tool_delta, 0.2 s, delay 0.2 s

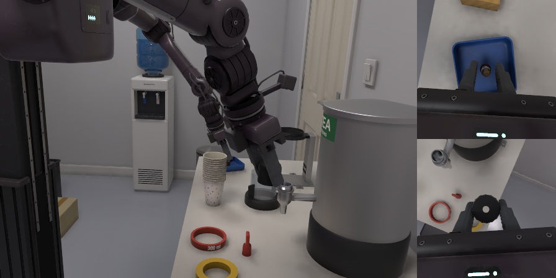R 116 226 603, 39 90 18, 42 0 -91, 40. L 91 425 1323, 40 92 5, 13 0 -99, 29. Base. Camera 475, 1 26 96, 100 -3 0

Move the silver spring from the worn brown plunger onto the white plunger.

R500500500500500500490 L499499500500500500480 B500500500
